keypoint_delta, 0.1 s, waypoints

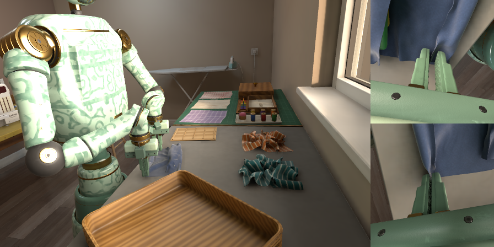R -180 435 758, 0 100 -1, 100 0 1, 2. L -156 438 972, -1 100 0, -100 -1 -2, 10. Base. Camera 454, -3 33 95, 100 8 0

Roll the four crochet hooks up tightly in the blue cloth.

R500500500505500500496500500 L499500499502500501502499501 B500500500
